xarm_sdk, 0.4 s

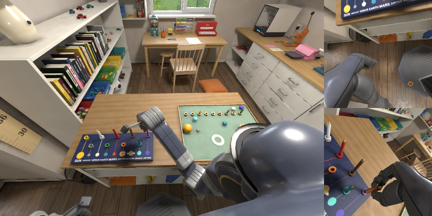R 460 -105 178, -1 0 -100, 100 0 -1, 5, tips 15 36 124, 24 55 126, 6 56 126, -10 41 61, -21 40 55. L 187 214 135, -52 -9 -85, -84 -14 53, 96, tips 15 12 123, 21 -106 124, 4 -106 125, -13 -107 122, -28 -104 102. Base. Head -26 48. Camera 102 -35 729, 60 -30 -74, -45 -90 0
right.set_servo_cartesian([459.8, -105.1, 178.4, -179.4, 0.0, 90.0])
right.set_gripper_position(40)
right.move_thumb(15.0, 35.7, 124.3)
right.move_index(24.3, 54.6, 125.5)
right.move_middle(6.2, 55.8, 125.5)
right.move_ring(-9.6, 41.0, 60.9)
right.move_little(-21.5, 40.0, 54.8)
left.set_servo_cartesian([187.3, 214.0, 135.5, 148.0, -0.1, -80.1])
left.set_gripper_position(850)
left.move_thumb(15.0, 12.0, 123.1)
left.move_index(21.1, -105.7, 124.2)
left.move_middle(4.0, -106.2, 125.3)
left.move_ring(-12.5, -106.9, 121.5)
left.move_little(-28.1, -104.4, 102.2)
base.move(0.0, 0.0, 0.0)
head.move(-26.4, 48.0)

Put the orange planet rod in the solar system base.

right.set_servo_cartesian([484.5, -13.8, 185.1, -179.4, -0.2, 100.0])
right.set_gripper_position(0)
right.move_thumb(15.2, 39.8, 123.2)
right.move_index(23.0, 52.6, 124.8)
right.move_middle(5.9, 53.5, 124.0)
right.move_ring(-9.6, 41.0, 60.8)
right.move_little(-21.3, 40.0, 54.7)
head.move(-26.4, 47.9)
